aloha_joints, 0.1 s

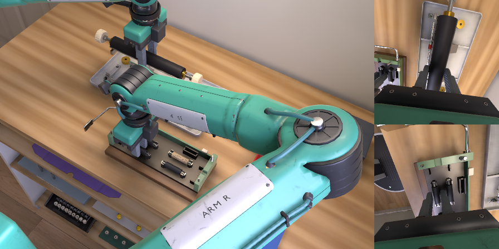R joints 106 27 -115 116 -85 68 -5, 476 -71 50, -1 1 -100, 100 1 -1, 19. L joints 92 16 -87 76 91 -94 -29, 666 33 133, -1 0 -100, 100 1 -1, 35. Torso joints 565. Base. Camera 102 -382 812, 52 27 -81, 51 -86 5
[1.600, 0.286, -1.512, 1.332, 1.584, -1.640, -0.512, 0.32, 1.842, 0.467, -2.000, 2.027, -1.476, 1.190, -0.093, 0.17, 0.565, 0.000, 0.000, 0.000]

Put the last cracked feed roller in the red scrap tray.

[1.603, 0.285, -1.511, 1.332, 1.586, -1.643, -0.511, 0.00, 1.887, 0.499, -1.990, 2.036, -1.428, 1.210, -0.130, 0.17, 0.565, 0.000, 0.000, 0.000]
